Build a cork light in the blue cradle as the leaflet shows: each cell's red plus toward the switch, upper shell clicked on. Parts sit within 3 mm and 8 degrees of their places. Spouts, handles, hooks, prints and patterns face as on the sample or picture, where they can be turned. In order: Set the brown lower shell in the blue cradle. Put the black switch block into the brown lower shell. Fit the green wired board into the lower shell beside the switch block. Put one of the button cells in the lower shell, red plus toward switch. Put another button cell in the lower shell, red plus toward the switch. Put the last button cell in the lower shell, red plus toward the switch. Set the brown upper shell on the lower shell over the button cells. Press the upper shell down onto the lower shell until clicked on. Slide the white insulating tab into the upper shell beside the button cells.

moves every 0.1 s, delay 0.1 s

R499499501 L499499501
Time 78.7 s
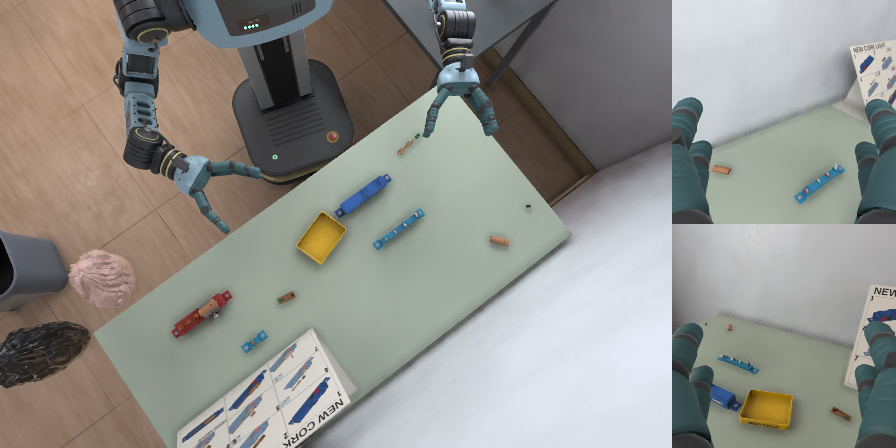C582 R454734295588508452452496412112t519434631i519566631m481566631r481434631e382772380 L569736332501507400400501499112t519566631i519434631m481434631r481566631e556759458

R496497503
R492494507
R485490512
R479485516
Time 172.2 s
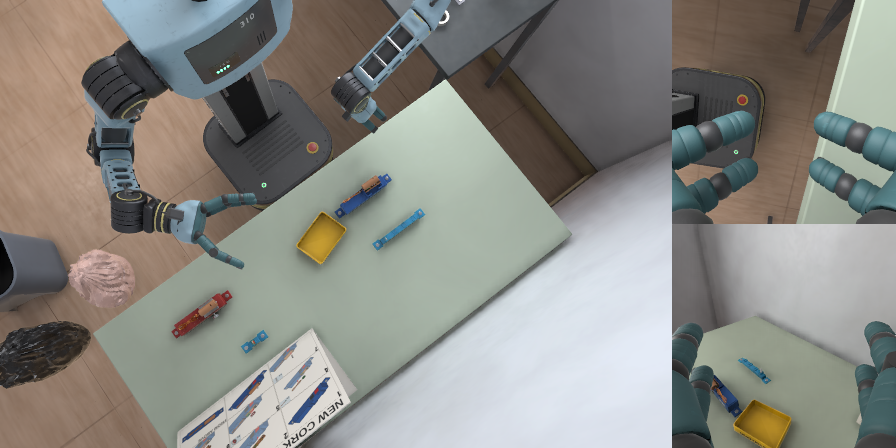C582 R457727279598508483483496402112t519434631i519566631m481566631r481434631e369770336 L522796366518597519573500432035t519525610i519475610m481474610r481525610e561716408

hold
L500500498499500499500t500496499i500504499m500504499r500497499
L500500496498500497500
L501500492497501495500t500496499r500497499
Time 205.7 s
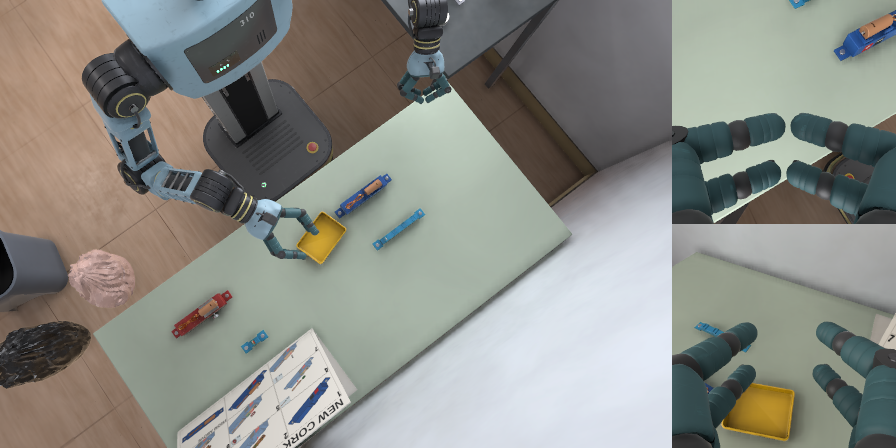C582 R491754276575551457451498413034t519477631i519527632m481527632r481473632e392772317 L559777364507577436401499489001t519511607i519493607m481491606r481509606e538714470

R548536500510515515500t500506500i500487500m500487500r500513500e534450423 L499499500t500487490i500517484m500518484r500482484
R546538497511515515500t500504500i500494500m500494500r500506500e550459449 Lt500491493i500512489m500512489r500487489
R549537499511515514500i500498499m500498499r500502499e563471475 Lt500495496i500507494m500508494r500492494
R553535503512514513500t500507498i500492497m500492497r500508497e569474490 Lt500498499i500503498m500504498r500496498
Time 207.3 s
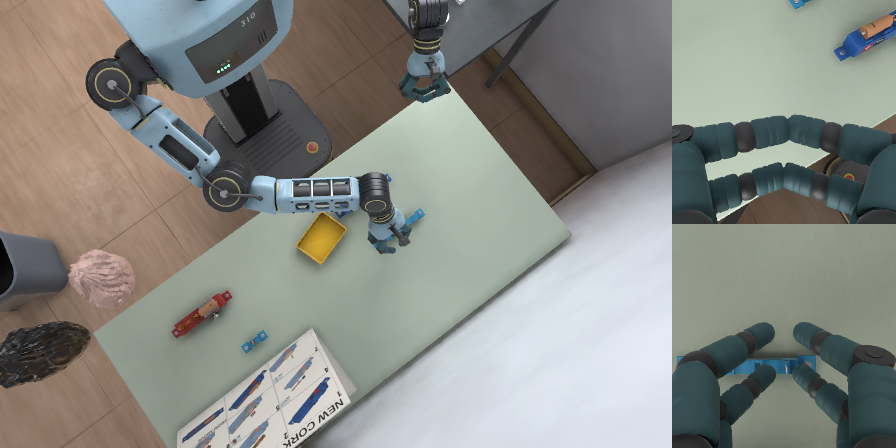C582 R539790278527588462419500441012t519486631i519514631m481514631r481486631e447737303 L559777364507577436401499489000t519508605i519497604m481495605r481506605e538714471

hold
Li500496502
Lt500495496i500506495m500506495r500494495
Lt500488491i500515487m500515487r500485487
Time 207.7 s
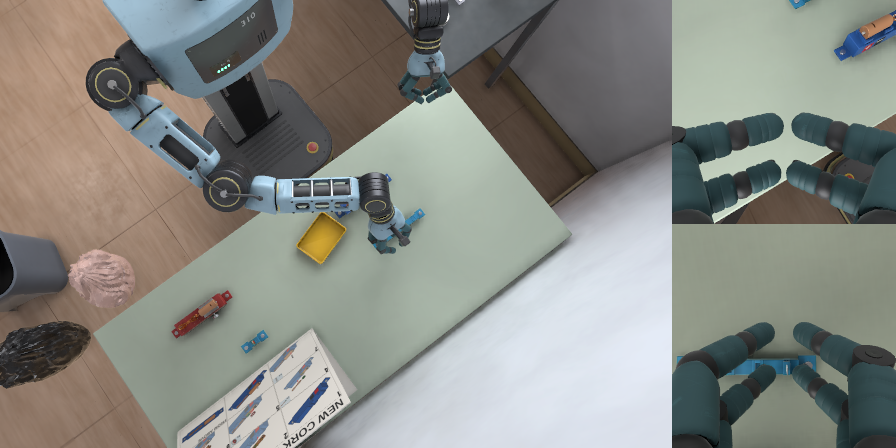C582 R539791278527588462419500441012t519486631i519514631m481514631r481486631e447737303 L559777364506577436401499489003t519511607i519492607m481491607r481509606e538714471

Lt500486489i500518483m500518484r500482484
R497499501 Lt500492494i500512490m500513490r500488490
Lt500496497i500507495m500508494r500492494
Lt500499500i500503499m500503498r500497498
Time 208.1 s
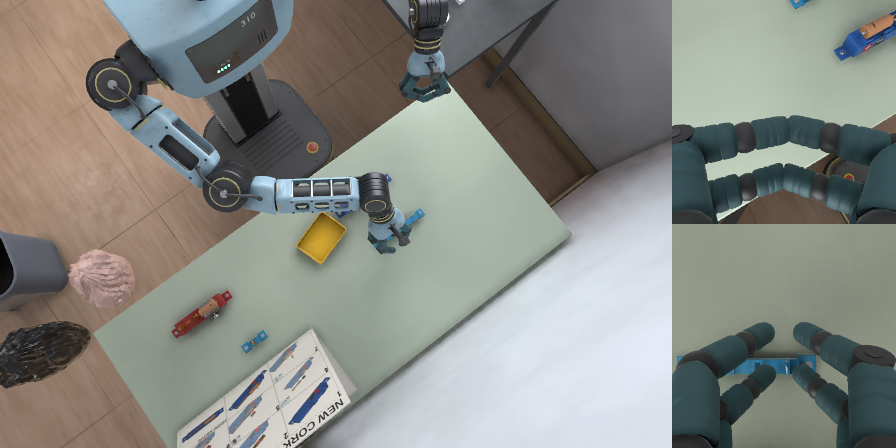C582 R539791279527588462419500441012t519486631i519514631m481514631r481486631e447737303 L559777364506577436401499489000t519507605i519497604m481495604r481505604e538714471

Lt500502501i500498501m500499500r500501500
Lt500504503i500494504m500495503r500505503
Lt500504502m500495503r500505503
R499500500 Li500496502
R498504500 Lt500495496i500506495m500506495r500494495
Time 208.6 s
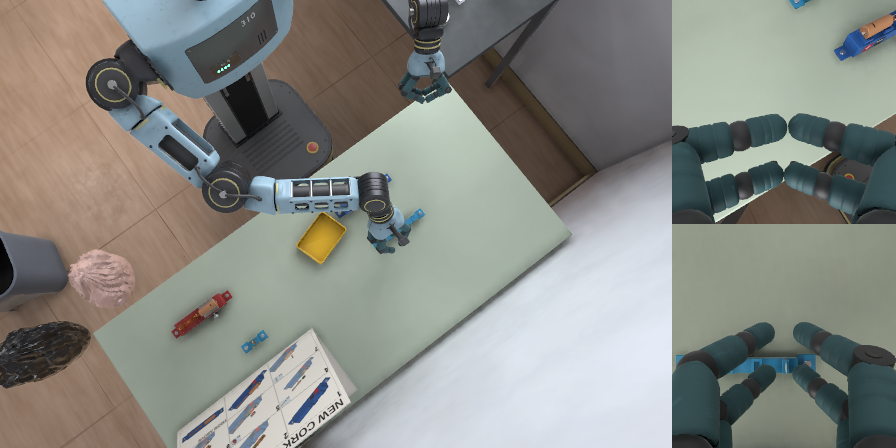C582 R539791279527588462419500441012t519486631i519514631m481514631r481486631e447737303 L559777364506577436401499489002t519511608i519493607m481491607r481509606e538714471

R497509500 Lt500489492i500515487m500515487r500485487
R497513500e502500501 Lt500487489i500518483m500518483r500482483
R497513499e502498500 Lt500492494i500512490m500513490r500487490
R498510499 Lt500495497i500507495m500508494r500492495
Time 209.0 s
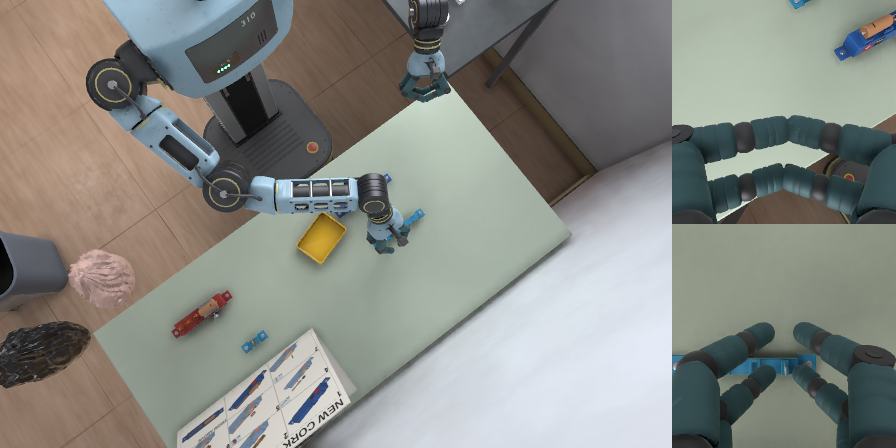C582 R538793279527588462419500441012t519486631i519514631m481514631r481486631e447738303 L559777364506577436401499489000t519507604i519497603m481495604r481505603e538714471

R498506500 Lt500499500i500503499m500504498r500497499
R499503501 Lt500502502i500498502m500499501r500501501
Lt500505503i500494503m500495503r500505503
hold
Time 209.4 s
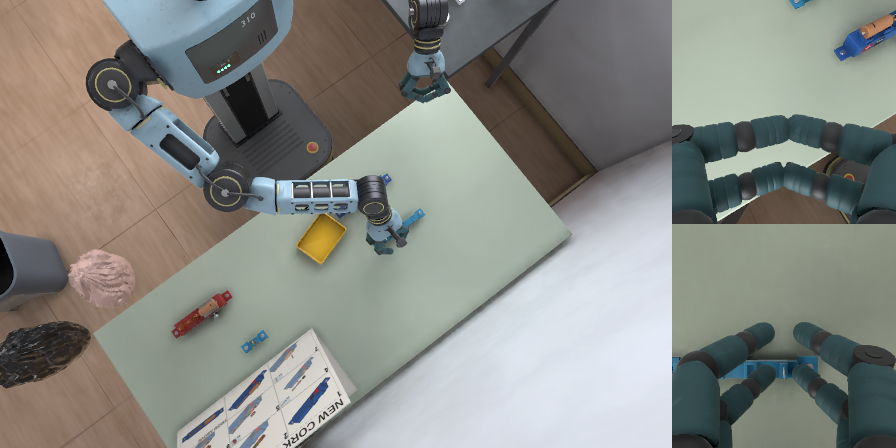C582 R538796278527588462419500441012t519486631i519514631m481514631r481486631e447737304 L559777364506577436401499489000t519509606i519496605m481494606r481506605e538714471

Lt500500499i500499500m500500499r500500499
Lt500492494i500510492m500510492r500490492
R498499500 Lt500487489i500517484m500517484r500483484
Rt500506500i500495500m500495500r500505500 Lt500489491i500515486m500515486r500485486
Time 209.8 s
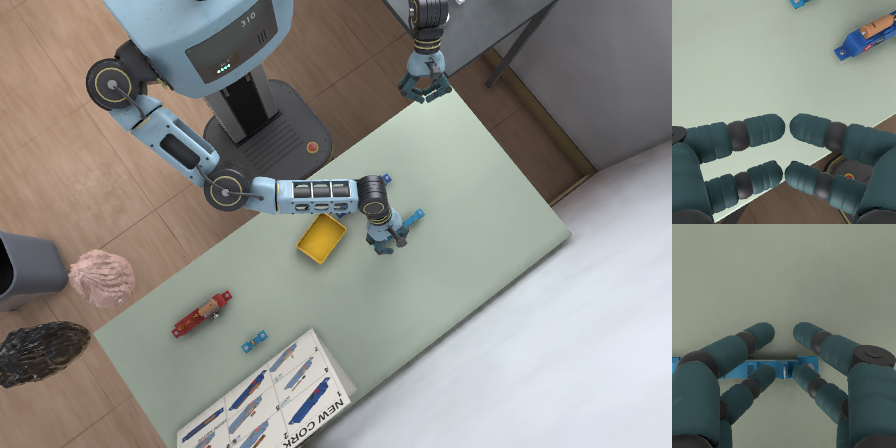C582 R538797278527588462419500441012t519486631i519514631m481514631r481486631e447737304 L559777364506577436401499489000t519508605i519496604m481494604r481506604e538714471

Lt500494496i500509493m500510492r500490492
Rt500506500i500495500m500495500r500505500 Lt500497499i500504497m500505496r500495496
Rt500506500i500495500m500495500r500505500 Lt500501501i500500501m500501499r500499500
Ri500495500m500495500r500505500 Lt500504502i500496502m500496502r500504502
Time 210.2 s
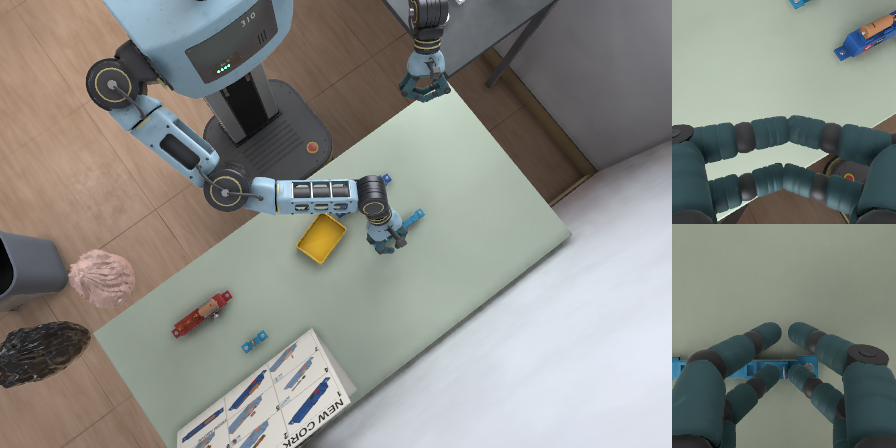C582 R538797278527588462419500441003t519491631i519510631m481510631r481490631e447737304 L559777364506577436401499489000t519507605i519497604m481495604r481505604e538714471

Rt500502500i500497500m500497500r500503500 Lt500505502i500494503m500495503r500506503
Rt500504498i500494498m500495498r500505498 Lt500503502
Lt500496498i500505497m500505497r500495497
Rt500505498i500493497m500494497r500506497 Lt500489492i500514488m500514488r500486488
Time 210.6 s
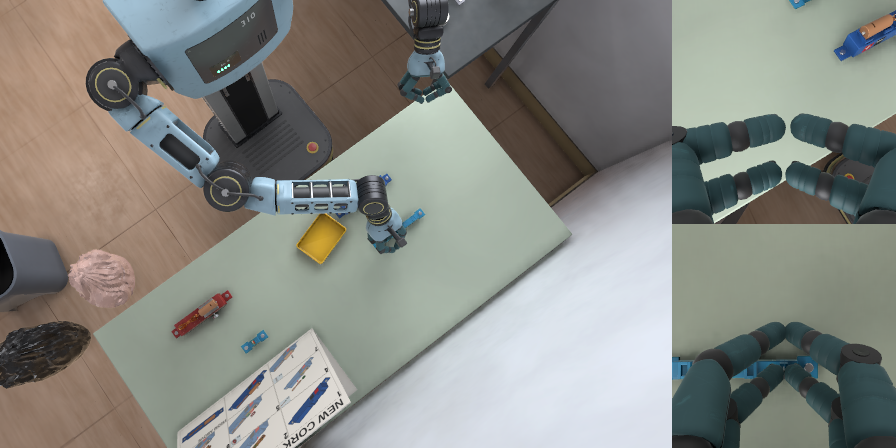C582 R538797278527588462419500441000t519494632i519508632m481507632r481493632e447737303 L559777364506577436401499489004t519512607i519492606m481490607r481510606e538714471

Lt500487490i500518484m500518484r500482484
Lt500491493i500513488m500514488r500486488
R499498500 Lt500494496i500508494m500509493r500491493
R499496500t500504498i500494497 Lt500498499i500504498m500505497r500495497
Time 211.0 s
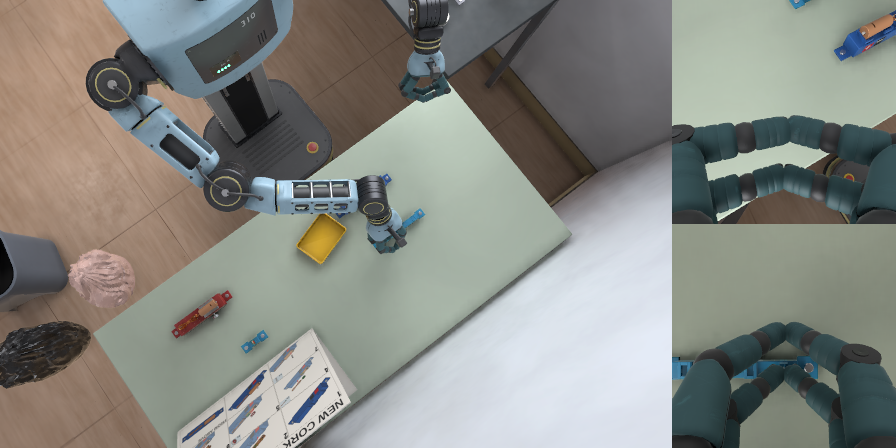C582 R538797278527588462419500441000t519495631i519507631m481507631r481493631e447737304 L559777364506577436401499489000t519507605i519497603m481495604r481505603e538714471

R498491501t500503498i500495497 Lt500501501i500500501m500500499r500499500
R498486502 Lt500504502i500495503m500496502r500504502
R497482505499500499500 Lt500504502i500494503m500495503r500506503
R496479512498500498500i500495498
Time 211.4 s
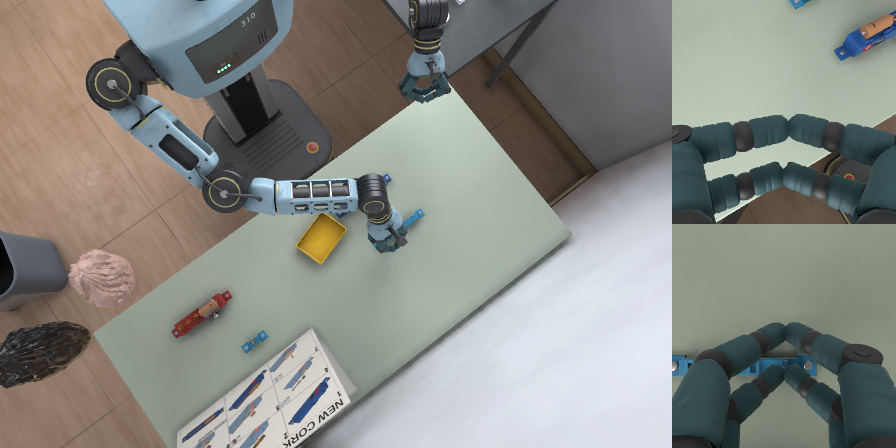C582 R538793279528588462419500441000t519495631i519508631m481507631r481493631e446736302 L559777364506577436401499489001t519511607i519494606m481492606r481508606e538714471

R494479522496500497500 Lt500497498i500504497m500504497r500496497
R492480535494500496500 Lt500490493i500513489m500513489r500486489
R489484546493500495500e495497493 Lt500486489i500518483m500518483r500481483
R487489555491500494500t500502499e499491495 Lt500491493i500513489m500513489r500487489
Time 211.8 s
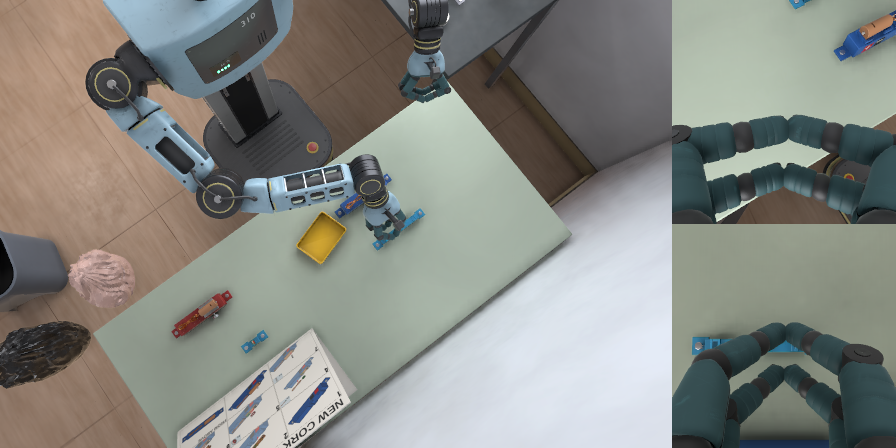C582 R536785290532584456419500441000t519495631i519508631m481507631r481493631e443736299 L559777364506577436401499489000t519507605i519497603m481495604r481505603e538714471

R486494559491500493500i500496498e507484498 Lt500495497i500508495m500509494r500492494
R487498557491500493500e512482503 Lt500498499i500503498m500504497r500496497
R488500551492500494500e516482507 Lt500501501i500499501m500500501r500501500
R490501540494500496500e516484509 Lt500504503i500495504m500495503r500505503
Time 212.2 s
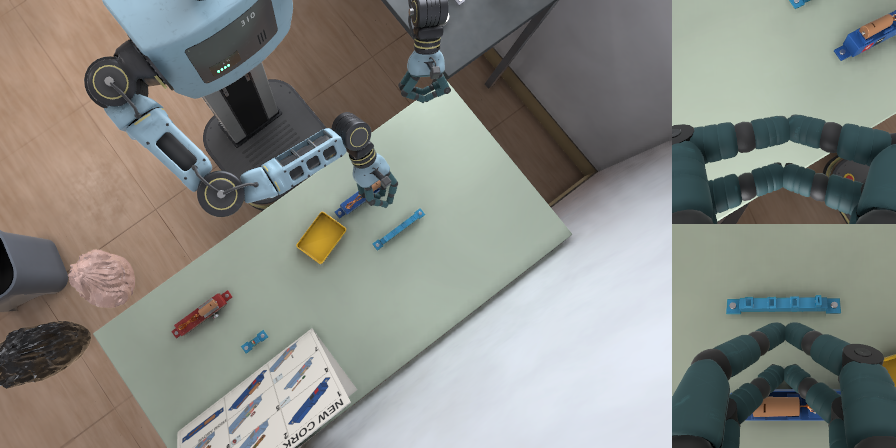C582 R532784309539575447419500441000t519495631i519508631m481507631r481493631e446731299 L559777364506577436401499489000t519508606i519496604m481494605r481506604e538714471

R492503528496500497500e514487509 Lt500504502i500494503m500495503r500505503
R495506515498500499500 Li500496503
R497507507 Lt500497498i500504497m500505497r500495497
R498507503 Lt500490493i500513489m500514489r500486489
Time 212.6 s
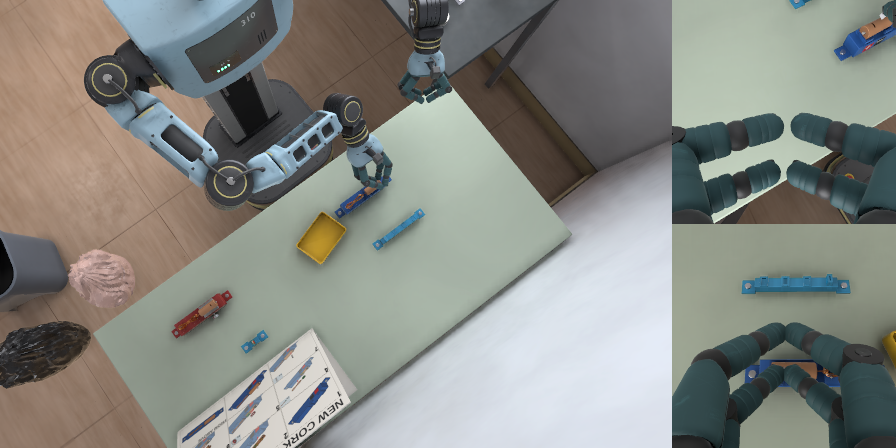C582 R531785317541572444419500441000t519495631i519508631m481507631r481493631e449727301 L559777364506576436401499489004t519512608i519492607m481490607r481510607e538714471

R499505501 Lt500486489i500518483m500519483r500482483
R499503501 Lt500490492i500513488m500514487r500487488
Lt500495496i500508494m500509492r500492493
Lt500498499i500504498m500504496r500496497
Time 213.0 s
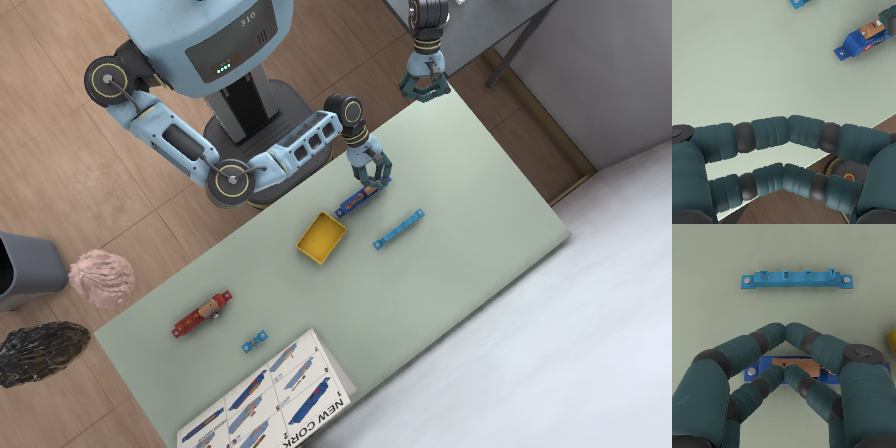C582 R531787317541572444419500441000t519495631i519508631m481507631r481493631e450728302 L559777364506577436401499489000t519508606i519497604m481494605r481505604e538714471

Rt500502499 Lt500501501i500499501m500500499r500500501
Lt500504503i500495504m500495503r500505504
R499500499 Lt500504502i500494503m500495503r500505503
R501500498499500501500 Li500496502
R501501497498501502500i500497498 Lt500497498i500504497m500505497r500496497
R501501498t500502499 Lt500490492i500513489m500514489r500486489
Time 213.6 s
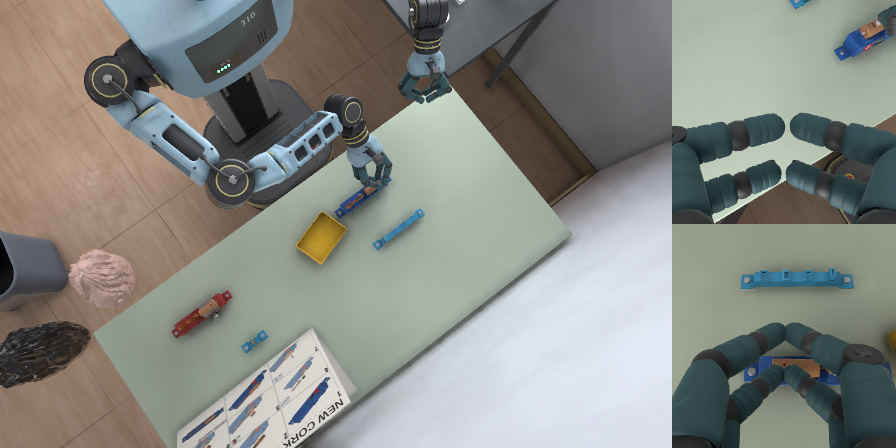C582 R531787317540572444419499441000t519495631i519508631m481507631r481493631e450728302 L559777364507577436401499489004t519512608i519492607m481490607r481510607e538714471

R500502499 Lt500486489i500518483m500519483r500482483
R499502500 Lt500490492i500513488m500514487r500486487
R499502500 Lt500495497i500508495m500509493r500491493
Lt500498499i500504498m500504497r500496497
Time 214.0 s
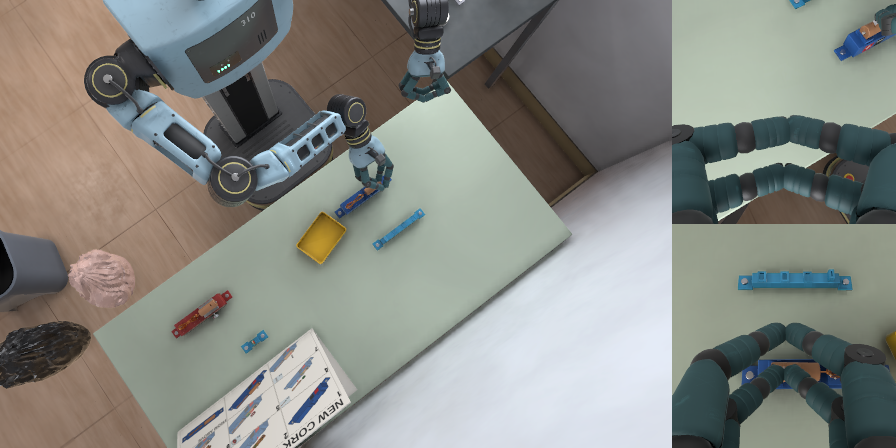C582 R531788316539572443419497442000t519495630i519508630m481507631r481493631e451729303 L559777364506577436401499489000t519507605i519497603m481495604r481505604e538714471

Lt500501501i500499501m500499500r500501500
Lt500504502i500495503m500495502r500505502
Lt500504502i500494503m500495503r500505503
Li500496502
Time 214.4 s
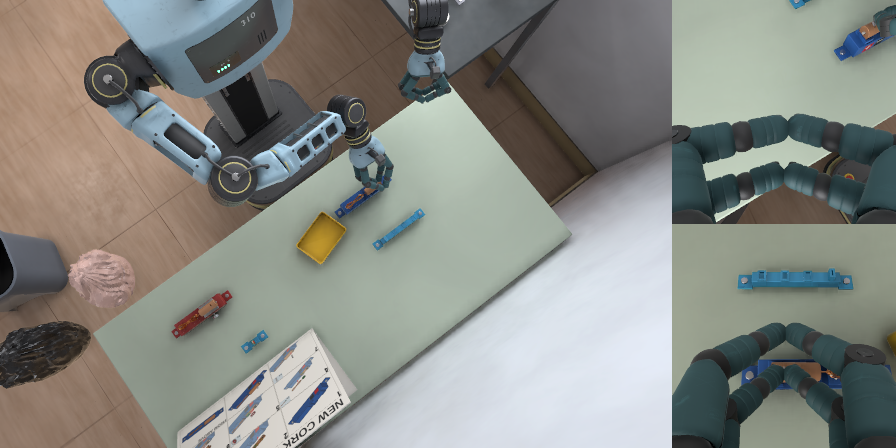C582 R532788316539572443419497442000t519495630i519508630m481507631r481493631e451729303 L559777364506577436401499489000t519510607i519494605m481492606r481508606e538714471

Lt500496498i500505497m500505497r500494497
R498500501 Lt500490492i500514489m500514488r500485488
R497500501 Lt500487489i500518484m500518483r500482483
R497501502 Lt500491493i500513489m500514488r500487488
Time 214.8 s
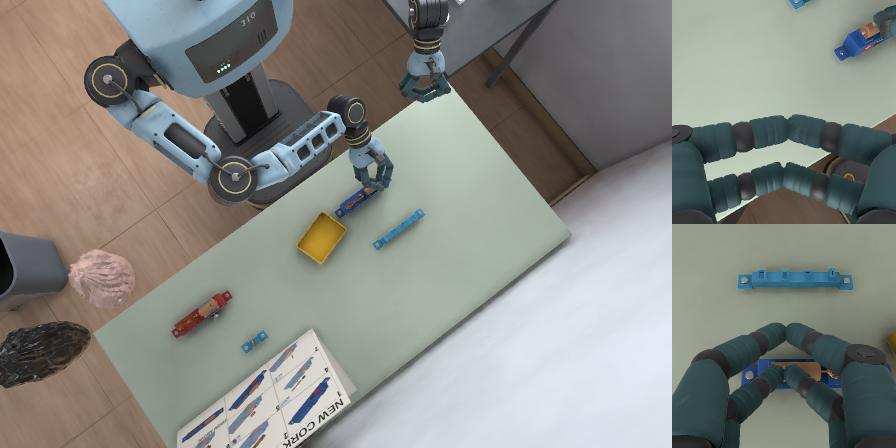C582 R531789316539572443419497442000t519495630i519508630m481507631r481493631e451729303 L559777364506577436401499489000t519507605i519497603m481495604r481505604e538714471

R498502500502500501500 Lt500494496i500508494m500509493r500492493
R501503497508500505500 Lt500498499i500503498m500504497r500496497
R503503494513500509500 Lt500501501i500499501m500500499r500501500
R504504494515500511500 Lt500504502i500494503m500495503r500505503
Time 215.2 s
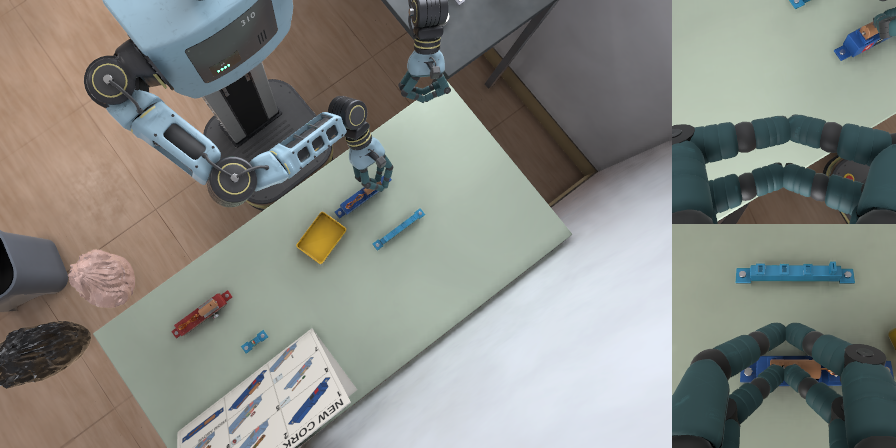C582 R531790316536577447419498442000t519495630i519508630m481507631r481493631e451729303 L559777364506576436401499489000t519508606i519497604m481494605r481505604e538714471

R503504494514500510500 Lt500504502i500494503m500495503r500505503
R502505496511500507500
R501505498507499504500 Lt500496498i500504497m500505497r500495497
Lt500490493i500514489m500514489r500486489
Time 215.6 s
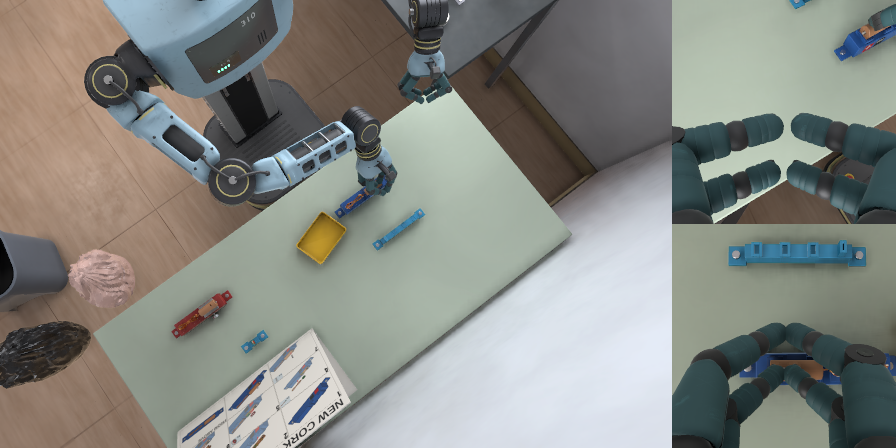C582 R533792314526588461419498441000t519495630i519508630m481507631r481493631e450729303 L559777364506577436401499489003t519511607i519492606m481491607r481509607e538714471

Lt500486489i500518483m500519483r500482483
Lt500491493i500513489m500514488r500487488
Lt500495496i500508494m500509493r500491493
Lt500498499i500504498m500504497r500496497
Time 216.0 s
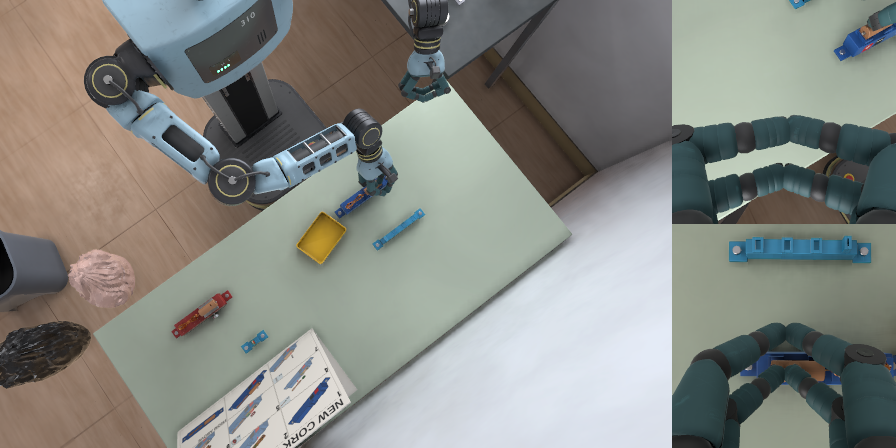C582 R533792314526589462420498441000t519495630i519508630m481507631r481494631e450729303 L559777364507577436401499489000t519507605i519497603m481495604r481505604e538714471

Lt500501501i500499501m500499500r500500501
Lt500504503i500495504m500495503r500505503
Lt500504502i500494503m500495503r500505503
Li500496502
Lt500499500i500501500m500501500r500499500
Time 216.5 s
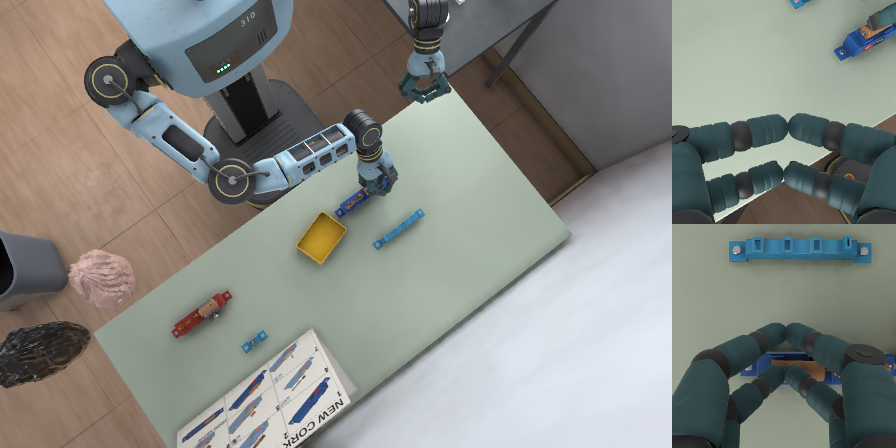C582 R533792314526589462420498441000t519495630i519508630m481507631r481494631e450729303 L559777364506577436401499489001t519511608i519493606m481491607r481508607e538714471

R498500500 Lt500492495i500510493m500511492r500489492
R498499500 Lt500487490i500517485m500518484r500483485
R498497500 Lt500488490i500516485m500517484r500484485
R499496500 Lt500493494i500511491m500511490r500489490
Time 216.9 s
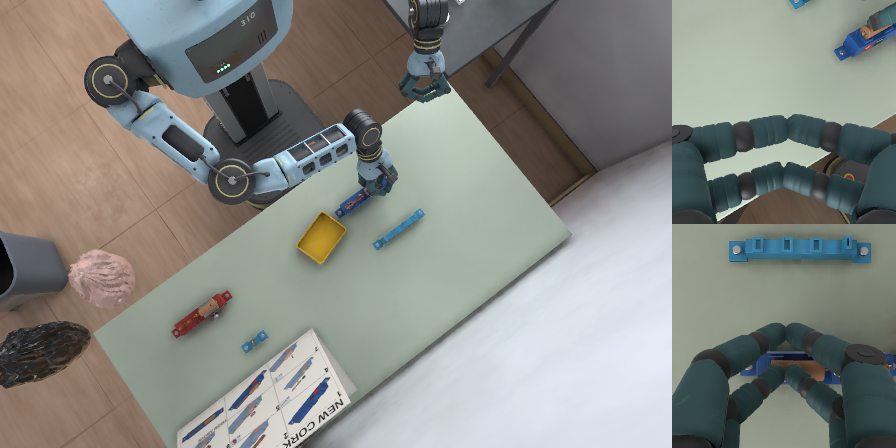C582 R533792314526589462420498441000t519495630i519508630m481507631r481494631e450729303 L559777364506577436401499489000t519507605i519497603m481495604r481505604e538714471

R499495500 Lt500496497i500506496m500507495r500493495
R499496500 Lt500499499i500502499m500502498r500498498
R498497500 Lt500503501i500497502m500498501r500502501
Lt500504503i500494504m500495503r500505503
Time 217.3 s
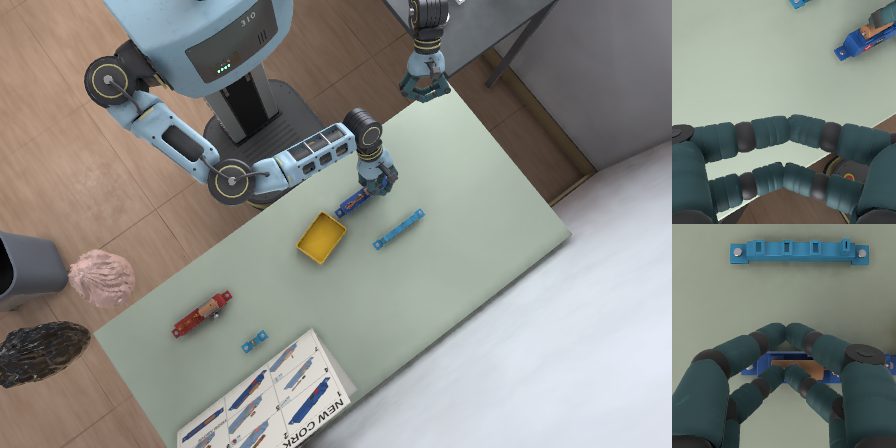C582 R533791314526589462420498440000t519495630i519508630m481507631r481494631e450729303 L559777364506577436401499489000t519508606i519497604m481495605r481505605e538714471

Li500495503
R499499500 Lt500500501i500499501m500499501r500501501
Lt500493495i500509493m500509493r500491493
Lt500487489i500517485m500516484r500484485
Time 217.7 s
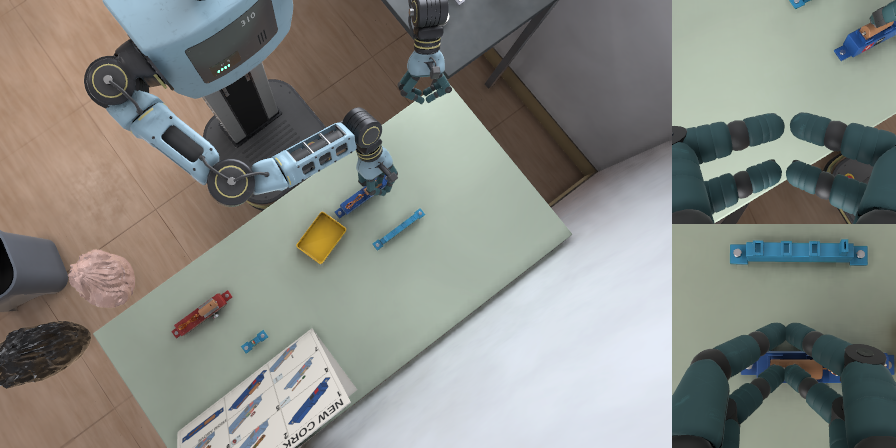C582 R533791314526589462420498441000t519495630i519508630m481507631r481494631e450729302 L559777364506577436401499489002t519511608i519493607m481491607r481509607e538714471

Lt500488490i500517485m500517484r500483485
R499497500 Lt500492494i500512490m500512490r500488490
R499496500 Lt500495497i500507495m500507495r500493495
R499494500 L497500498500501500500t500498499i500503498m500503498r500497498
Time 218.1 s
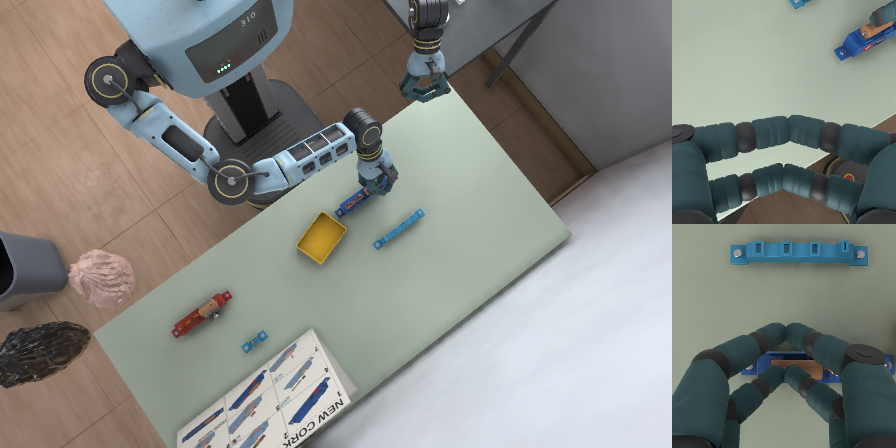C582 R533790314526588462420498441000t519495630i519508630m481507631r481494631e450729302 L559777364506577436401499489000t519507605i519497604m481495604r481505604e538714471

R499493500 L495501495500503500500t500502501i500498501m500499501r500502501
R499491500 L491503488501507500500t500504502i500494503m500495503r500505503
R498490500 L486504480501511500500t500504502r500505503
R497488499 L480507471501516499500t500502501
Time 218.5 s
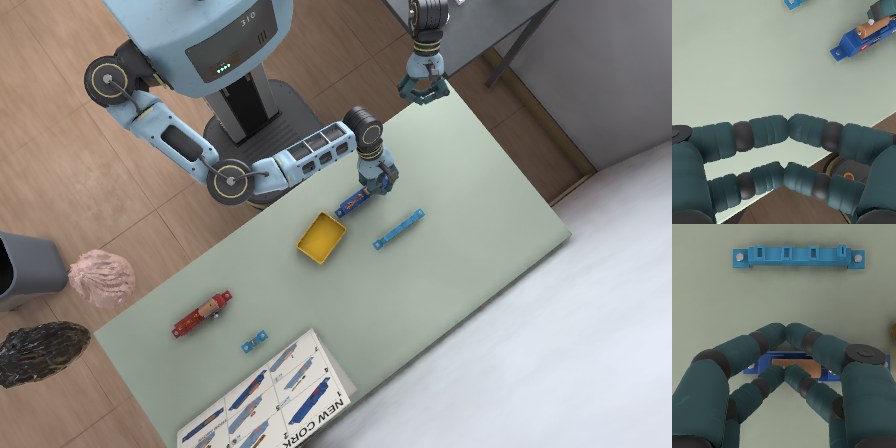C582 R533788314526588461420498441000t519495630i519508630m481507631r481494631e450727302 L558778361503577436400499494000t519510607i519494606m481492606r481508606e542713467

R494486497 L476508464501520499500t500495496i500507495m500507494r500493495
R490484494 L473509460502523499500t500488491i500515487m500516486r500484487
R484484490 L472510459502523500500t500487489i500518483m500518483r500482483
R476484483 L472510459502523500500t500492494i500512490m500512490r500488490
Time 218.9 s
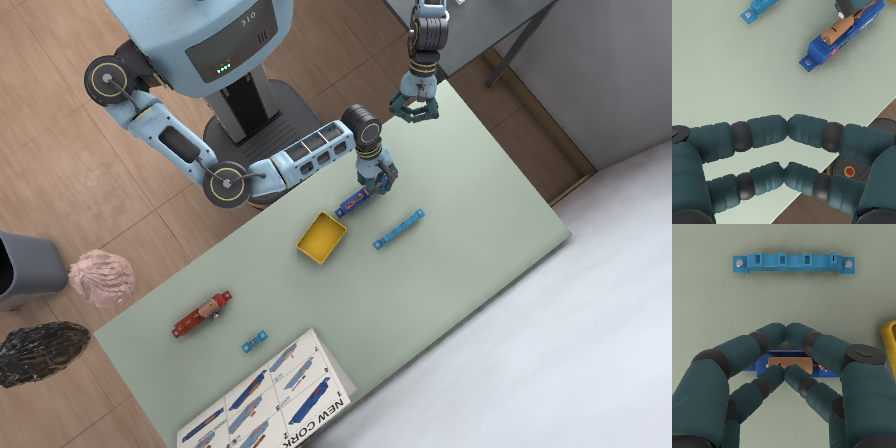C582 R532784313526588462420498440000t519495630i519508630m481507631r481494631e449725300 L550781350490578438401500516000t519507605i519496604m481495604r481506604e550713456

R467486477 L472510459501523499500t500496497i500507495m500507494r500492494e525496443
R460488472 L472510459501524499500t500499500i500502499m500503498r500497498e520497440
R456490469500501501500 L472510460501524499500t500502502i500498502m500498501r500501501e515499440
R455493469 L472510460501523499500t500504503i500494504m500495504r500505503e509506440
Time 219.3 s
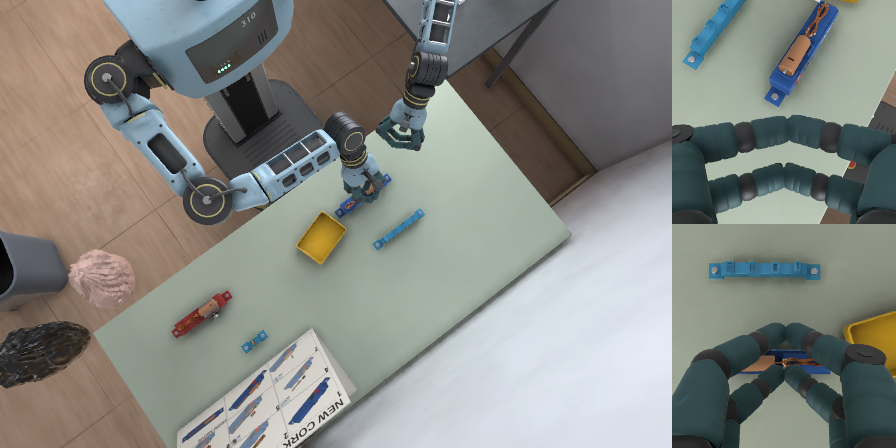C582 R522779306527588462420498440000t519495630i519508630m481507631r481494631e440723291 L540785336473579445410500543000t519508605i519497604m481495604r481505605e560712436

R456496470 L473510461501523498500t500504502i500495503m500495503e504510440
R460498473 L474509462501522498500m500497502e500510444
R466500476 L475509465501521499500t500495496i500507494m500507494r500493494
R474500482 L478508471500518499500t500488490i500515486m500516486r500485486
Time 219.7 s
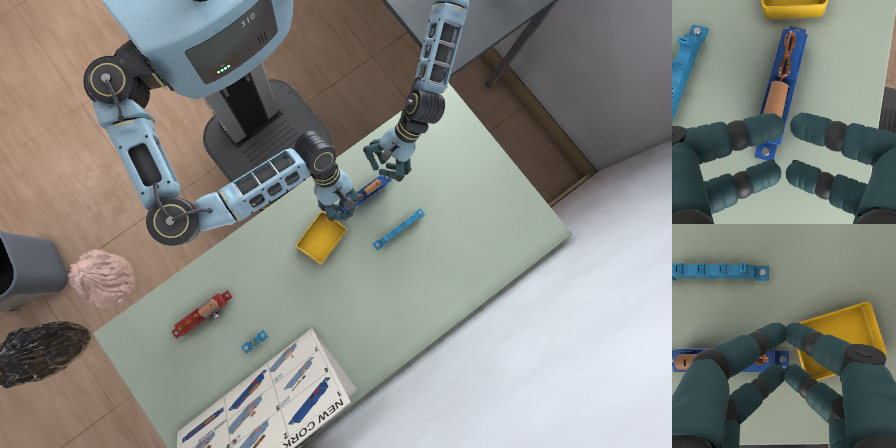C582 R505777294526588461419498441000t519495630i519508630m481507631r481494631e421721281 L530789320459581458429500570004t519512608i519492607m481490607r481510607e561715410

R483500488 L483507478500513499500t500487489i500518483m500518483r500482483
R491500495 L490507487500508499500t500492494i500511491m500512490r500488490
R496499499 L495508494t500496498i500507496m500507495r500493495
L498508498t500499500i500502499m500503498r500497499
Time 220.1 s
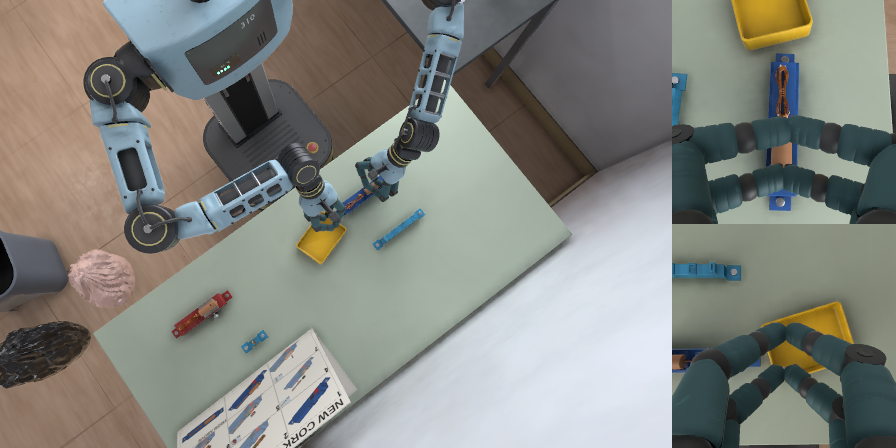C582 R499777290526589461419498441000t519495630i519508630m481507631r481494631e416721280 L524792312454582466440500580000t519507605i519497603m481495604r481505603e559718401

L499507500t500502502i500498502m500499501r500502502
L500504501t500504502i500494503m500495503r500505503
L500502501500500500500t500504502i500495503
hold
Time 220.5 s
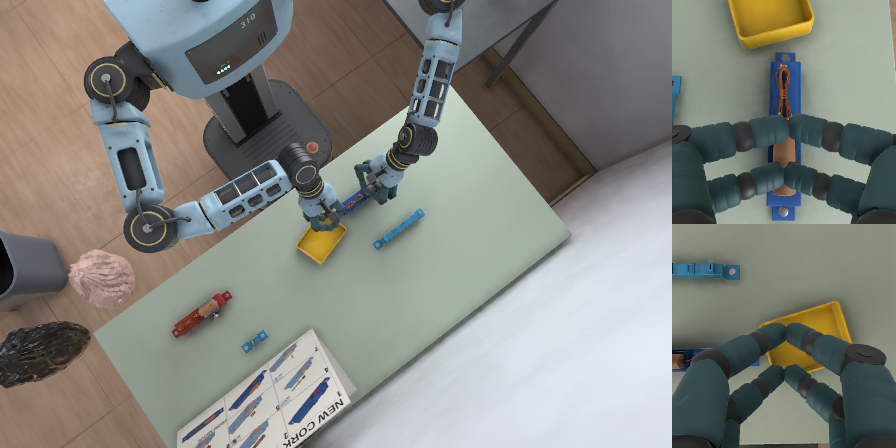C582 R499777290526589461419498441000t519495630i519508630m481507631r481494631e416721280 L524794312454582466441500581000t519510607i519495605m481493606r481507606e559719401

Lt500495496i500507495m500507494r500493494
Lt500488491i500515487m500515487r500485487
Lt500486490i500518484m500518484r500482484
Lt500492494i500511490m500512490r500488490
